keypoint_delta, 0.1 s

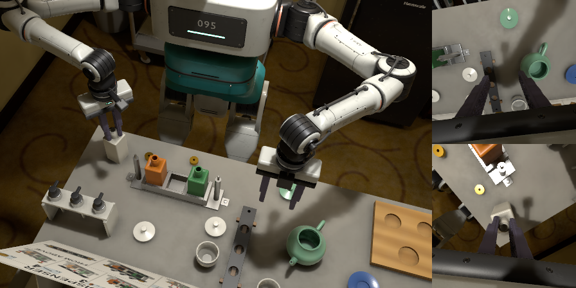R -235 996 754, 0 100 0, -85 0 -52, 21. L 195 928 520, 0 100 0, 96 0 -26, 61. Base. Camera 1110, 4 81 59, 100 -5 0

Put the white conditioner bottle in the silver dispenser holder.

R500490500482500489518500511 L500500500 B500500500
